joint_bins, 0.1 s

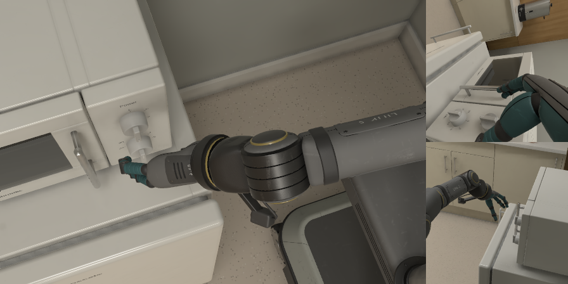R joints -88 13 -5 86 -34 44 6, 203 502 235, 52 -4 -85, 10 99 1, 81, tips 13 -10 103, 18 89 104, 3 90 105. Torso joints 499. Camera -46 544 990, 31 -14 -94, -33 -94 3

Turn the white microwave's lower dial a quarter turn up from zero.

131 147 140 112 114 147 98 255 128 128 128 128 128 128 128 128 128 129
